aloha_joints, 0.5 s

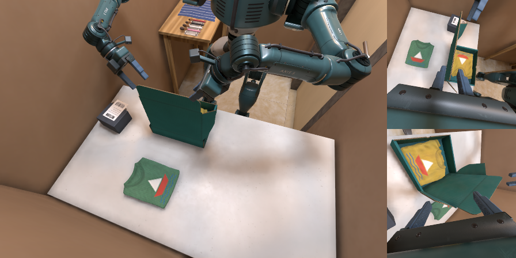R joints 79 66 -81 92 -53 66 12, 491 -243 308, 9 71 -70, -12 70 70, 100. L joints 85 31 -70 92 99 -75 -23, 506 20 387, 9 -57 -82, -99 -13 -2, 27. Torso joints 509. Base. Camera 835 209 832, -42 -26 -87, -47 88 -4
[1.484, 0.547, -1.218, 1.606, 1.724, -1.308, -0.400, 0.25, 1.383, 1.147, -1.418, 1.604, -0.933, 1.154, 0.208, 0.91, 0.509, 0.000, 0.000, 0.000]

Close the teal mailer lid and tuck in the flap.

[1.457, 0.519, -1.239, 1.603, 1.681, -1.274, -0.392, 0.25, 1.384, 1.147, -1.417, 1.603, -0.933, 1.156, 0.209, 0.91, 0.509, 0.000, 0.000, 0.001]
